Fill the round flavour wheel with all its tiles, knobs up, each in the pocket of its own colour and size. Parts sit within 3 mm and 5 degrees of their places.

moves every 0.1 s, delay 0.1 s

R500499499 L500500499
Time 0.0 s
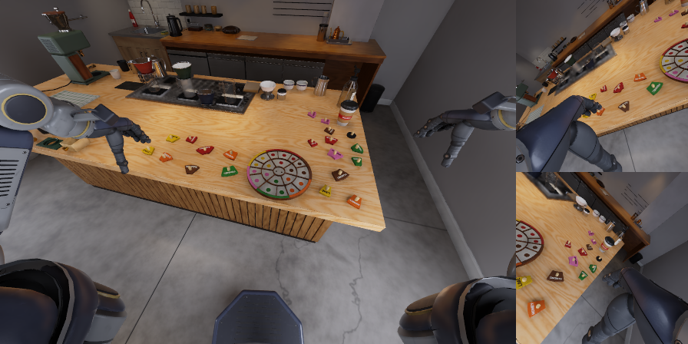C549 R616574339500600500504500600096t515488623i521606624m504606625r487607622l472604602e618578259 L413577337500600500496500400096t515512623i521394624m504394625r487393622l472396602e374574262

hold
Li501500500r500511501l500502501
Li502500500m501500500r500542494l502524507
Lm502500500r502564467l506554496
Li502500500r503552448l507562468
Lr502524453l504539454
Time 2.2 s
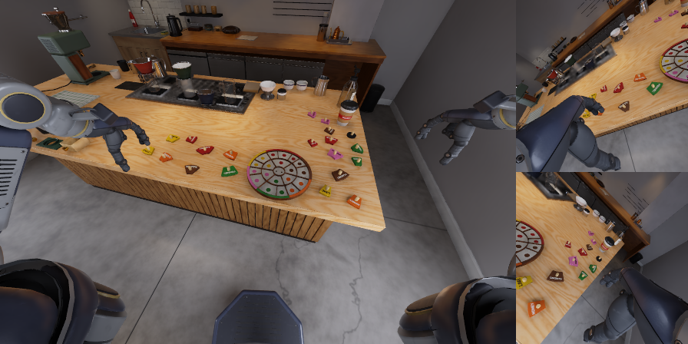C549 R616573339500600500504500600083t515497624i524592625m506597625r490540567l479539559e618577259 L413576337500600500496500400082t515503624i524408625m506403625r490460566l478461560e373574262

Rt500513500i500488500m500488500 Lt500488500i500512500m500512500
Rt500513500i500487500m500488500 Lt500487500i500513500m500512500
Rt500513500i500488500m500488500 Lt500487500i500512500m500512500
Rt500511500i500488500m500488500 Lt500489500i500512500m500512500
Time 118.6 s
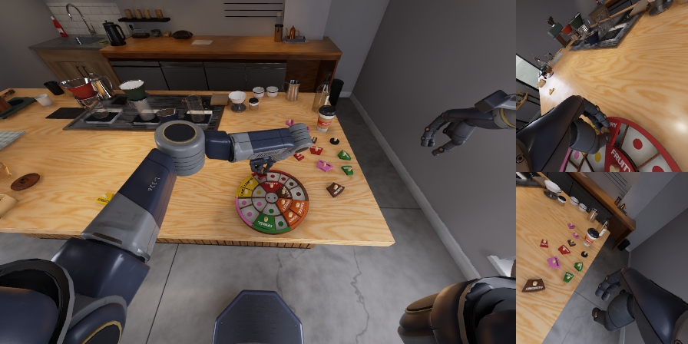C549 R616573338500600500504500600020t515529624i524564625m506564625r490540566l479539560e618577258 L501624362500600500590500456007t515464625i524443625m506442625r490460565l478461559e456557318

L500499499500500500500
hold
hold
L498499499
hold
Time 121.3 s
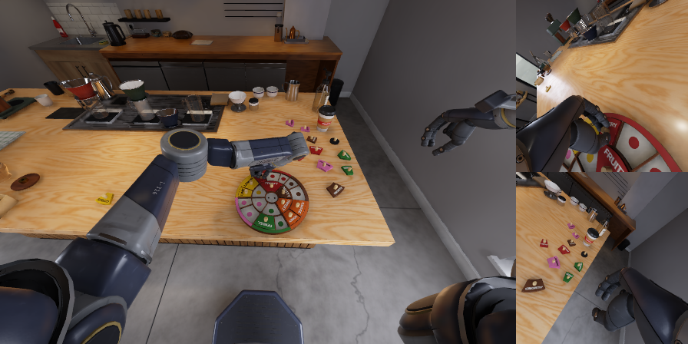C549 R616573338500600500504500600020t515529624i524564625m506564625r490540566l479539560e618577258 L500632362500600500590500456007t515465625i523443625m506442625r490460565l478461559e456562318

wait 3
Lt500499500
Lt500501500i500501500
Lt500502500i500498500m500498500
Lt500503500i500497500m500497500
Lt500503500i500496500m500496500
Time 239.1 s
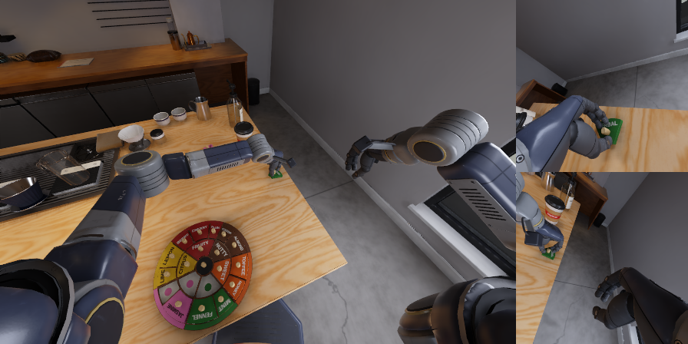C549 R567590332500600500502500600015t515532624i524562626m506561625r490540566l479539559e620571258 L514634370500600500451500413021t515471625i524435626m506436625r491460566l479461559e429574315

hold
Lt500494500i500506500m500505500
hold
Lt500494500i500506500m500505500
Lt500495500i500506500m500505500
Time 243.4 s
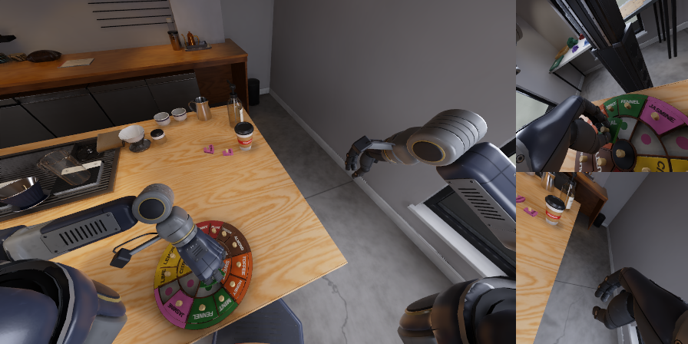C549 R567590332500600500502500600015t515532624i524562626m506561625r490540566l479539559e620571258 L463623272501600501426500568006t515464624i524444625m506442626r490460565l478461559e374573266

L497501495499504501500
hold
hold
hold
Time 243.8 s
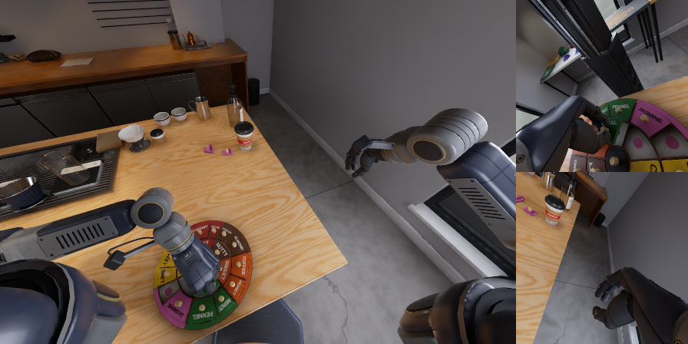C549 R567590332500600500502500600015t515532624i524562626m506561625r490540566l479539559e620571258 L461624269500600500433500574006t515464624i524444625m506442626r490460565l478461559e374572266

hold
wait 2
L501500499
hold
hold
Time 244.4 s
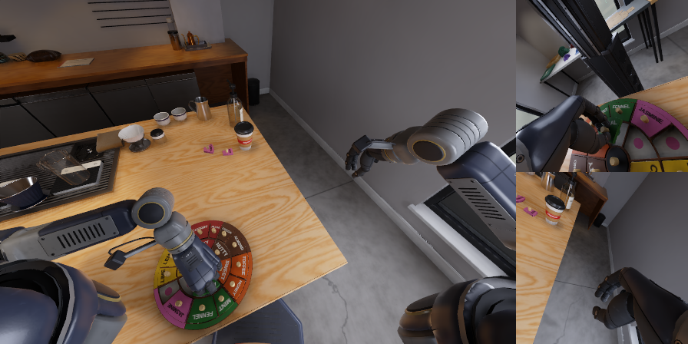C549 R567590332500600500502500600015t515532624i524562626m506561625r490540566l479539559e620571258 L461624269500600499432500574006t515464624i524444625m506442626r490460565l478461559e374572266

L500500499
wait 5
L498501499502499499500
L497504498503499498500
L497507498502499497500
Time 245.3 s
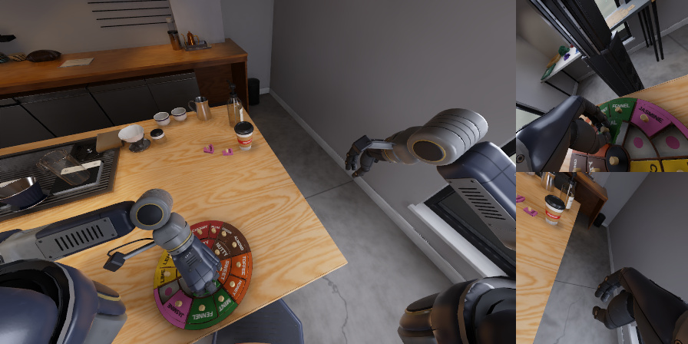C549 R567590332500600500502500600015t515532624i524562626m506561625r490540566l479539559e620571258 L461625269501600501432500573006t515464624i524444625m506442626r490460565l478461559e374572265

L498509498
L499509499501500499500
L500509500
L500508499
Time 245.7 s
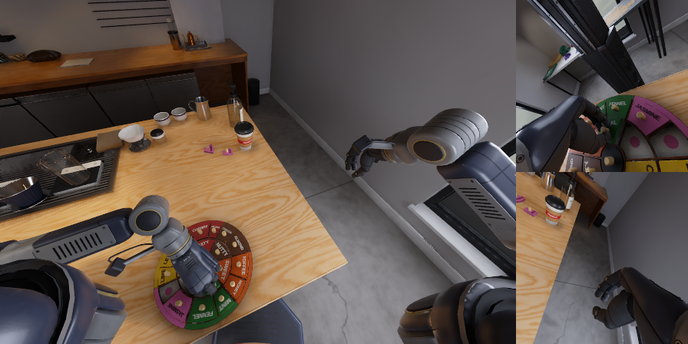C549 R567590332500600500502500600015t515532624i524562626m506561625r490540566l479539559e620571258 L461629269504600503431500573006t515464624i524444625m506442626r490460565l478461559e373574260

L499507499
L499505499
L500504499
L500503499r500500499
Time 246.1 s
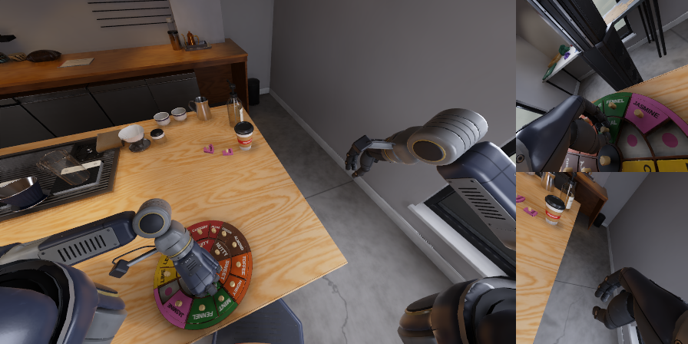C549 R567590332500600500502500600015t515532624i524562626m506561625r490540566l479539559e620571258 L461631269504600503431500573006t515464624i524444625m506442626r490460565l478461559e373576260

L500502499
L500501499
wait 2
Lt500499500
Lt500499500m500501500
Lt500502500i500498500m500498500
Lt500503500i500497500m500497500
Lt500504500i500496500m500496500
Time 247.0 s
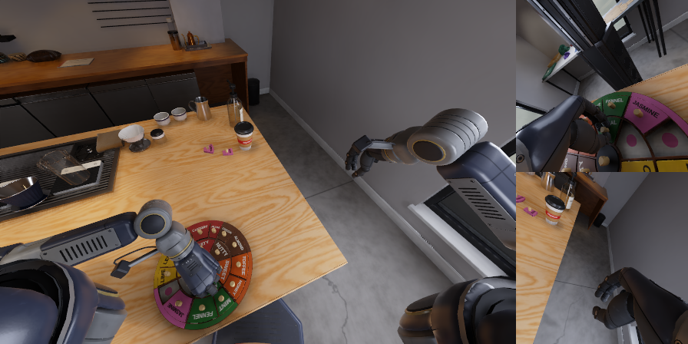C549 R567590332500600500502500600015t515532624i524562626m506561625r490540566l479539559e620571258 L461632269504600503431500573007t515465624i524443625m506441626r490460564l478461558e373576260

Lt500504500
Lt500504500i500497500
hold
Li500498500
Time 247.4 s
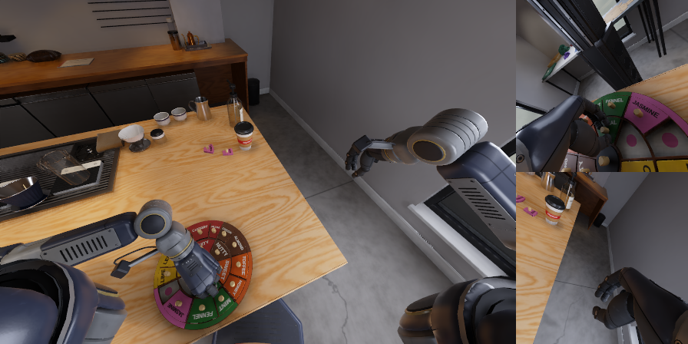C549 R567590332500600500502500600015t515532624i524562626m506561625r490540566l479539559e620571258 L461632269504600503431500573014t515468624i524440625m506438626r490460564l478461558e373576260

hold
hold
L500496499t500505501i500494501m500497500r500500501
L500491499l500500501
L500484498t500502500i500497500
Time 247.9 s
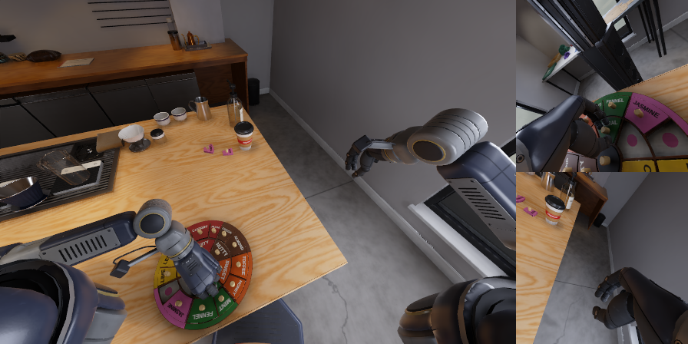C549 R567590332500600500502500600015t515532624i524562626m506561625r490540566l479539559e620571258 L461631269504600503431500573019t515471625i524436626m506437626r490460565l478461558e373576260

L499480500500499500500r500500501
L498483507500495500500
L497489515500490500500t500499500i500501500e498492496
L494495531500481501500l501500500
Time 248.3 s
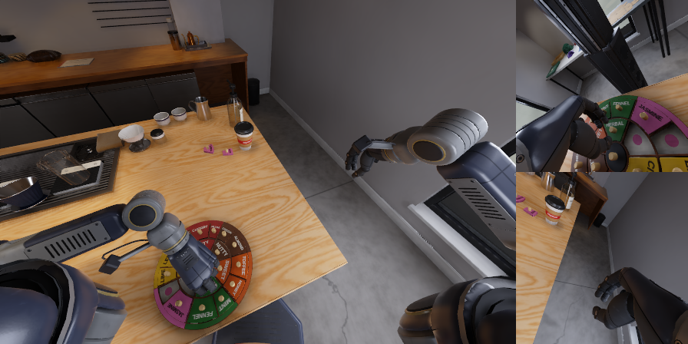C549 R567590332500600500502500600015t515532624i524562626m506561625r490540566l479539559e620571258 L460624272504600503428501569022t515472624i524435625m506435626r490460566l478461559e373573259

L491498546499474501500
L490500553500472500500
L490500554500471500500e501501501
L490500554500471500500e500497505
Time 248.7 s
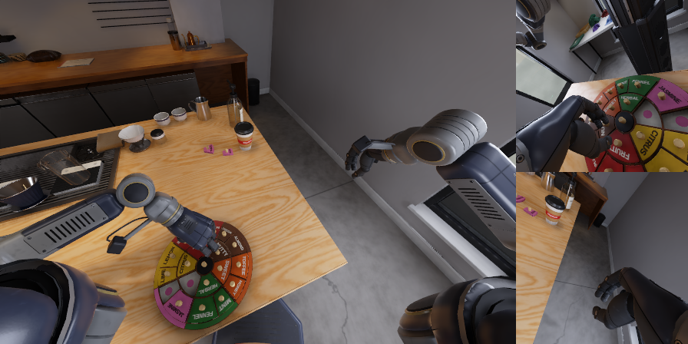C549 R567590332500600500502500600015t515532624i524562626m506561625r490540566l479539559e620571258 L457623292502600503407500536021t515471624i524436625m506435626r490460566l479461559e372573257

L490500554500472500500e501498509
L491500554500472500500e502500512
L491500554500471501500e503498516
L490499554501471501500e503496517
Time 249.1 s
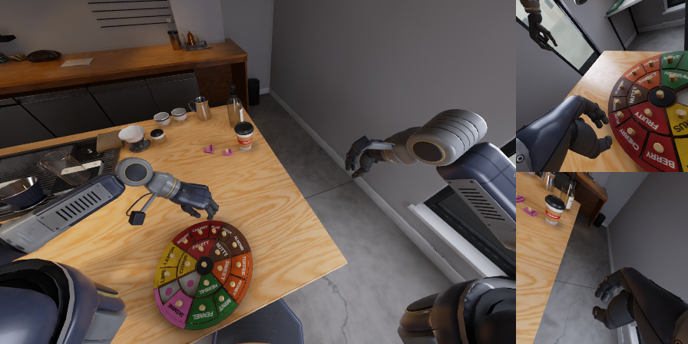C549 R567590332500600500502500600015t515532624i524562626m506561625r490540566l479539559e620571258 L452623317500600502400500493021t515471624i524436625m506435626r490460566l479461559e373572261

L490499554501471500500e504494519
L490500554501471500500e506493522
L490500554500472500500e508491526
L490500554500472500500
